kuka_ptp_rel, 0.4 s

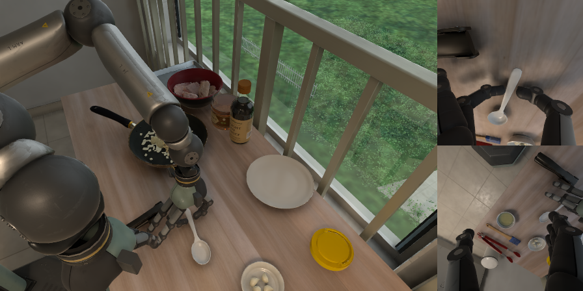R joints 131 -10 -121 68 -71 51 75, 556 68 224, 0 0 -100, 0 100 0, 126, tips 0 -75 145, 23 74 147, 0 74 147, -23 74 147. L joints -62 135 40 95 -47 22 9, 570 303 2, 5 -21 -98, 65 75 -13, 16, tips 0 19 128, 23 -102 129, 0 -15 131, -23 -102 129. Torso joints 567. Camera 734 -21 666, -18 67 -72, 96 27 1

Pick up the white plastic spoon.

R: PTP_REL {A1 -0.01, A2 -0.03, A3 -0.03, A4 -0.05, A5 0.01, A6 0.02, A7 -0.02}
L: GRIP(6.7)
L: SET_thumb({thumb_x 0.0, thumb_y -1.0, thumb_z -1.5})
L: SET_index({index_x 0.0, index_y 1.8, index_z 1.8})
L: SET_middle({middle_x 0.0, middle_y 5.1, middle_z -2.0})
L: SET_ring({ring_x 0.0, ring_y 1.9, ring_z 1.8})
